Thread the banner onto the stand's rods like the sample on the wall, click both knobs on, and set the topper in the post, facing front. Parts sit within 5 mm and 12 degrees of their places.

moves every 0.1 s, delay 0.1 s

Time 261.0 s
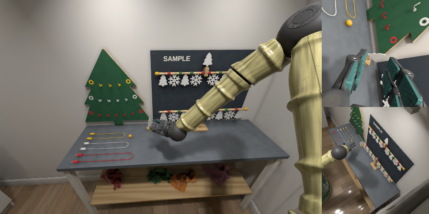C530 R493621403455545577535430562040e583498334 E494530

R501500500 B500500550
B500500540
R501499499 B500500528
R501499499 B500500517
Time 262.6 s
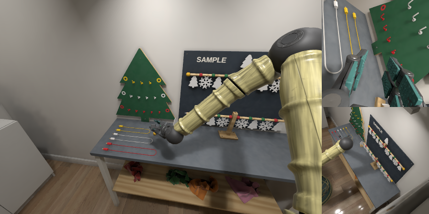C530 R492627410462538584565447554040e592517344 E494530

R495518521496518523500e504547523
R496519521496518523500
R495520520496517521500
R496521518497515518500
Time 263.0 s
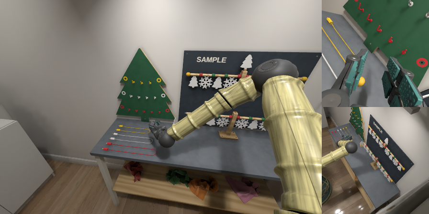C530 R491635420474533591591477534040e593538353 E494530

R498523514498512515500
R499522510499508511500
R500520507499505507500
R500514504499503504500
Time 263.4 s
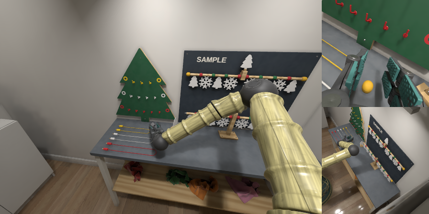C530 R490645426483531593598497519040e592552358 E494530

R500508501
R500504500
hold
hold
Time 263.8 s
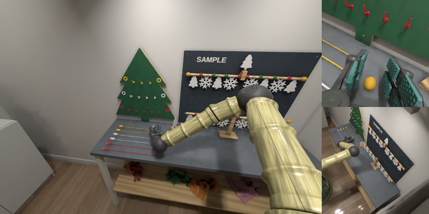C530 R490648427484531594599500517040e592555359 E494530

R499499500500501500500
hold
R500500500500500500500
hold
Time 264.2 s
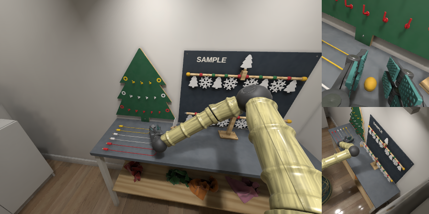C530 R490648427484531594599500516040e591555359 E494530

R501502500
R500504500
R500505500e498502501
R500505500e498502501
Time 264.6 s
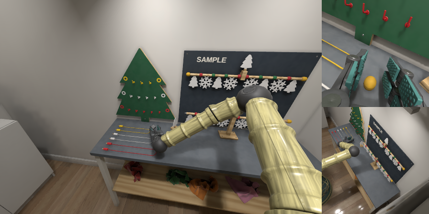C530 R490649427484531594599500517040e591556359 E494530

R500505500e499502501
R500505499e499503501
R499505499e500503501
R499505500e500503501
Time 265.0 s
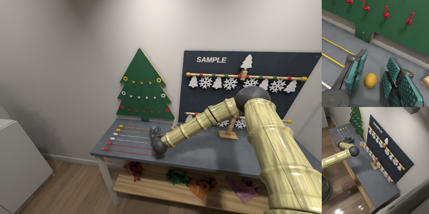C530 R490652427484531594599500517040e590557360 E494530

R500505500e499504501
R500505499e499504501
R500504500e499503501
R500504500e499503501
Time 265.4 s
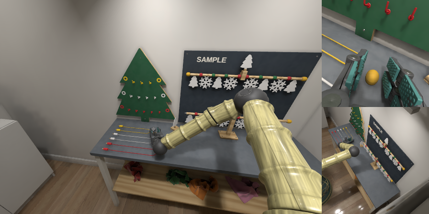C530 R490654427484531594599500517040e590559360 E494530

R500505500e499504501
R500500500
hold
R499500500
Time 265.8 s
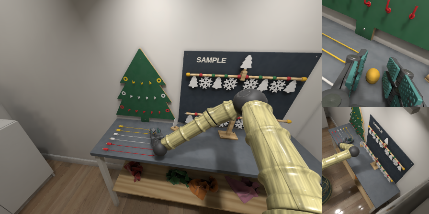C530 R490655427484531594599500517040e590559360 E494530

hold
hold
R500500500
R500500500500500500472
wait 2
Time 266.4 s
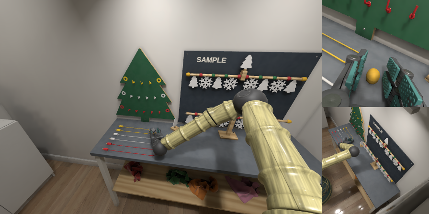C530 R490655427484531594599499517031e590559360 E494530

R499500500500499501500
hold
R500497500500500500500
R500494499
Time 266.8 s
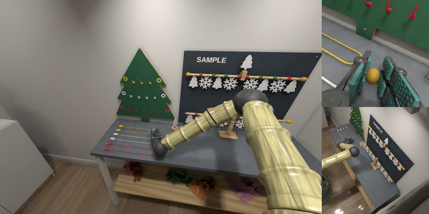C530 R490655427483531594598500517023e590559360 E494530

R499487497
R499479495
R498476491
R498477488
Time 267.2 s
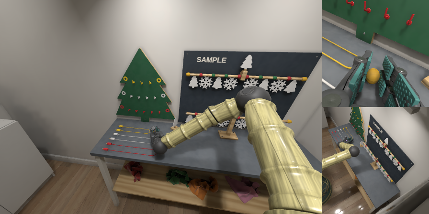C530 R490648426484531594599500517023e592554358 E494530

R498483490
hold
hold
R500500500
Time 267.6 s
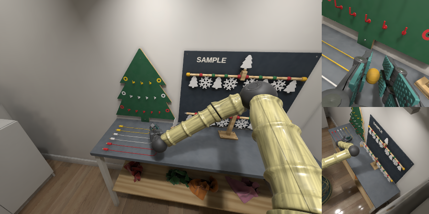C530 R489642422484531594599500517023e593551357 E494530

hold
hold
hold
hold
R503497500499499497500
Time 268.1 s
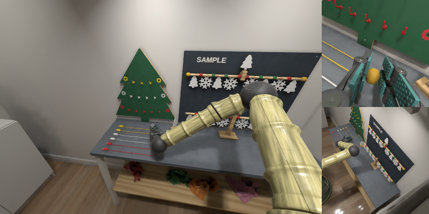C530 R489642422484531594599500517023e593551357 E494530

R508495501498498492500
R513492502495498486500e496468492
R518490503493497480500e492455488
R522486504491496474500e486444483
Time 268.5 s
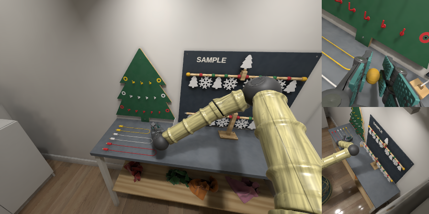C530 R494640423486538591597486521023e592538354 E494530

R525484504489495471500e480439479
R527483504488495470500e473438476
R527483504489495469500e464440475
R527483505489495469500
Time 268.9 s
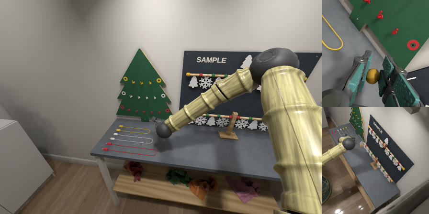C530 R505633425499555583581451533023e581513344 E494530

R527483505489495469500
R527483504489495470500
R527483505489495470500
R527483506490496470500
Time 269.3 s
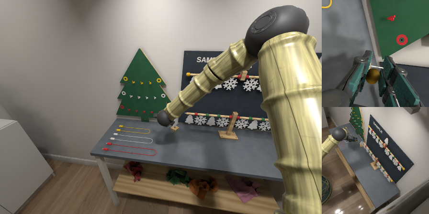C530 R518626426520564574549428549023e561495334 E494530

R525484507491496472500
R521488511492496477500
R517491515494497483500
R513495518497499490500
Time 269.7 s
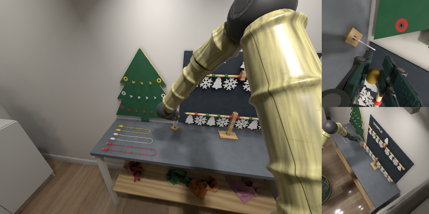C530 R529620431540563567517423562023e548490331 E494530

R508498518499500496500
R505500514
R503500509
R501500504
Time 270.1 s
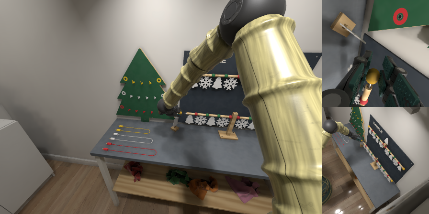C530 R532619437543562566512424563023e548493333 E494530

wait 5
R499500500
hold
hold
hold
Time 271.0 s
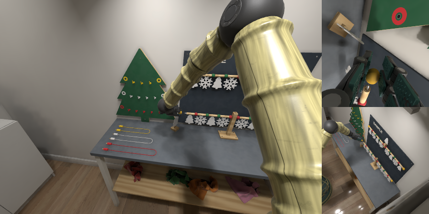C530 R532619438543561566512424563023e548493333 E494530

R501500500500500499500
R503500499
R504500498
R505499498
R506500499
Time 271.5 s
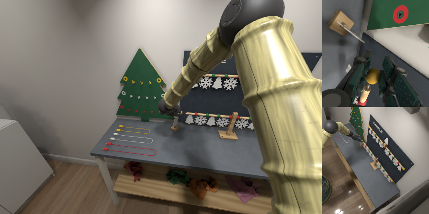C530 R533619438544561566511423563023e548493333 E494530

R505500499
R505500499
R505500499
R505500499
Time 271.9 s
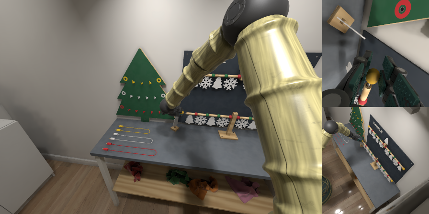C530 R536619437544561566511423563023e550492333 E494530

R505500499
R505500499
R505499499
R505499499
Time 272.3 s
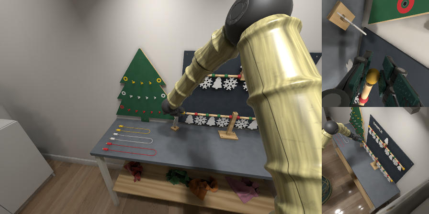C530 R538619437544561566511423563023e551492332 E494530

R505500499
R505500499
R505499499
R505499499
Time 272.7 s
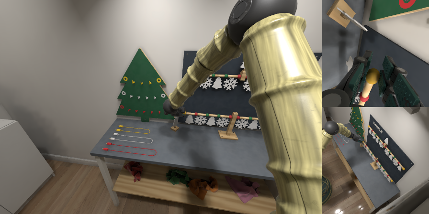C530 R540619436543561566511423563023e553492332 E494530

R499500500
hold
hold
hold
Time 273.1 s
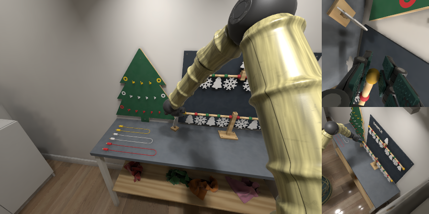C530 R540619436544561566511423563023e552492332 E494530

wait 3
R499499500
hold
hold
R499499500500500500517
hold
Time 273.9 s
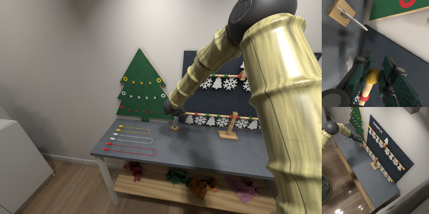C530 R540619436544561566511423563026e552492332 E494530

hold
R499500500
hold
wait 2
R498497497
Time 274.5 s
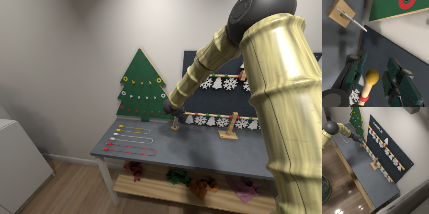C530 R539619437544561566511423563041e552492332 E494530

R496494494
R492492491498497499500
R489492490495494499496
R488495492491490498500
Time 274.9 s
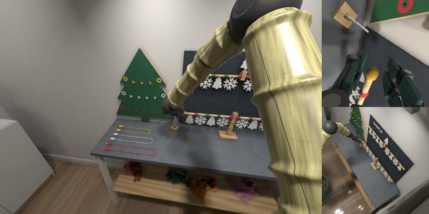C530 R536616433541563566507426566038e552489329 E494530

R487499494487486496500
R487503498485483495500
R487505501484482495500
R488507502483482496500
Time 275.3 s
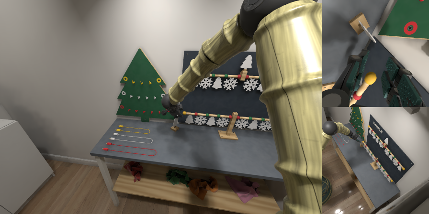C530 R530617432531574559485442580037e558488328 E494530

R489508502483482496500
R489508502484482495500
R489508502484481495500
R490508503483481495500
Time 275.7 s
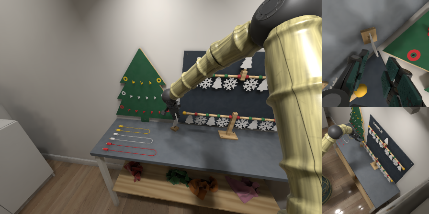C530 R525621433522586546459466584037e569495334 E494530

R492508504483481495500
R495510507483481496500
R499510509485483496500
R504510511488486497500
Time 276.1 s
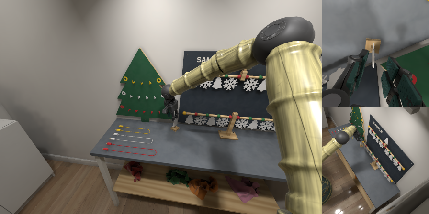C530 R523625436517595527435490575037e579508342 E494530

R507509511491489497500
R507506509494493498500
R506503507497496499500
R503501503
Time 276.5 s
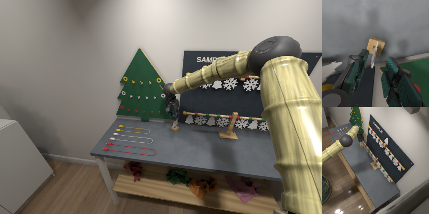C530 R526628440517597519426500568037e582515346 E494530

hold
R499499500500500500500
hold
hold
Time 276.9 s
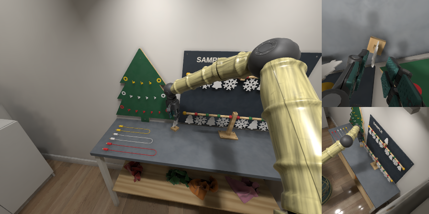C530 R527628440517597519426500567037e582516346 E494530

R502505501500501499500
R503511503499502498500
R505518506498502498500
R507522508498502498500
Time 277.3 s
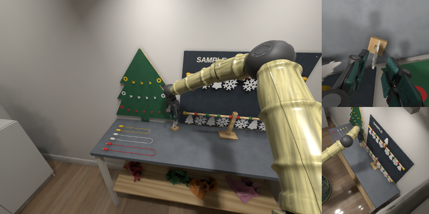C530 R528633442519597517428502569037e580519348 E494530

R508521508e493512508
R506518506
R504513505
R503509504
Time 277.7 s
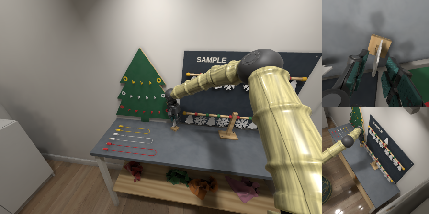C530 R531641445521597516428504570037e578524351 E494530

R502505502
hold
hold
R500499500500500500464
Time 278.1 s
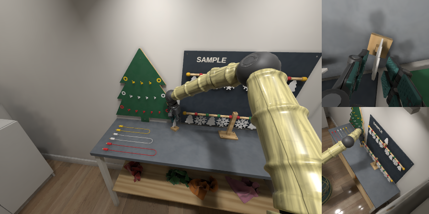C530 R531642445521597516428504570037e578525352 E494530

R500500500
hold
hold
hold
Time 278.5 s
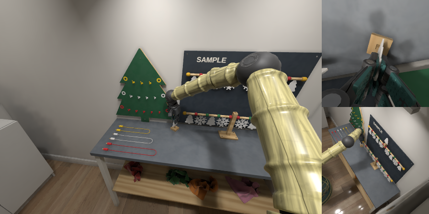C530 R531642445521597516428504570002e579525352 E494530

hold
R500498500
R500494500
R499489499
R499484498
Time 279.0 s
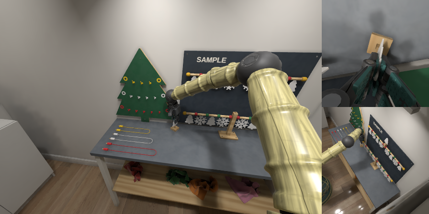C530 R531640445521597516428504570002e579524351 E494530

R497480497
R494478494
R495482494
hold
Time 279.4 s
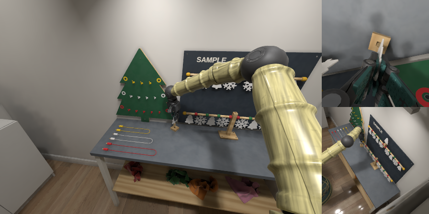C530 R530632444520597516428503570002e580519348 E494530

R499499500
hold
hold
R500495493500502500500
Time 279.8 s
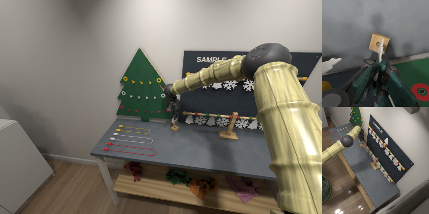C530 R529631443521597516428504570002e580519348 E494530

R500490486500503500500
R499482476500506500500e502477486
R499475466500509500500
R500469459500511500500
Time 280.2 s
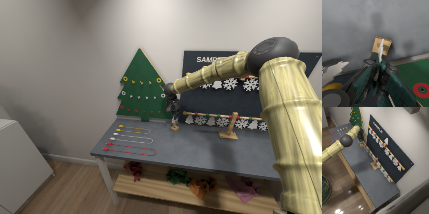C530 R529626435521596515434503575002e581510342 E494530

R505468457500512500500
R518471463499513500500
R530476471499513500500e521477473
R544481480499513500500e526483474
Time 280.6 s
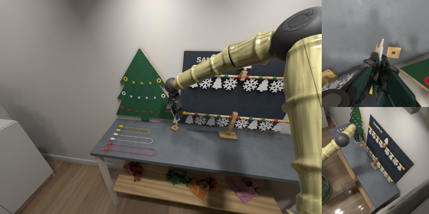C530 R534613418523596512448502586002e589497330 E494530

R553484486500513500500
R558486489500513500500
R560487491500513499500
R559487491500513499500e531495476
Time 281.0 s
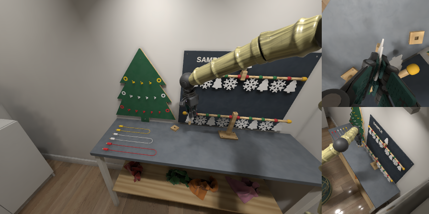C530 R557606412525597508466501594002e604493318 E494530

R559487490500513499500e529495475
R559486490500513499500e529497475
R560487490500513499500e529499475
R560487491500513500500e528501475
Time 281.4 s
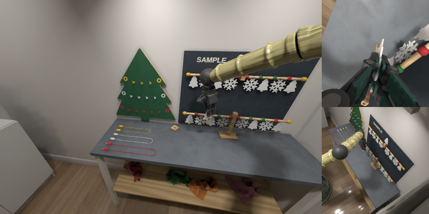C530 R583600407526597503485501599002e618492307 E494530

R559486492500513500500e525502477
R558484495500512499500
R556483499500512499500
R551484503500512499500
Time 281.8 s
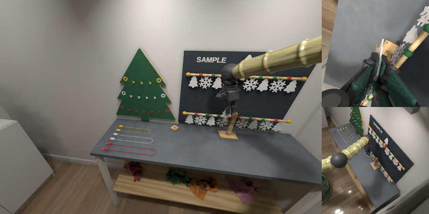C530 R609594403525597499504500600002e629494297 E494530

R544485506500510499500
R530488506500507499500
R518491505500504499500e499499500
R508495502
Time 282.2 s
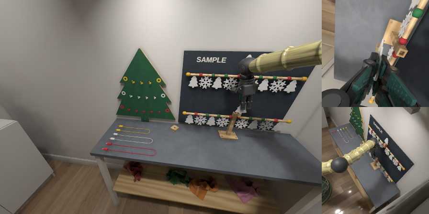C530 R626588405525597495517501599002e631496295 E494530

hold
hold
hold
R500500505
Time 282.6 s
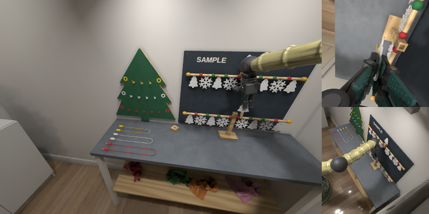C530 R627588405525597495518501598002e631495296 E494530

R500500510
R500502516
R500504522
R500503525
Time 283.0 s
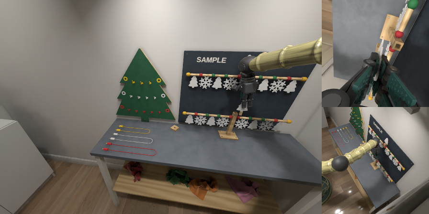C530 R628588411525597495518501598002e629498302 E494530

R501503524501500499500
R500502518
R500501511501500500500
R500500505
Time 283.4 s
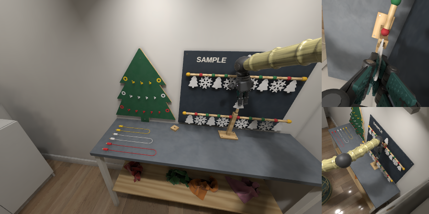C530 R628590420526596495518500598002e626501309 E494530

hold
hold
hold
hold
hold
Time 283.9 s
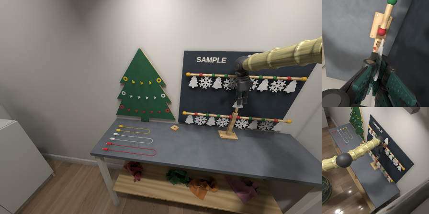C530 R628590421526597495518500598002e626501309 E494530

hold
R499501500
R499503499
R500505499
R500505500
R499504500
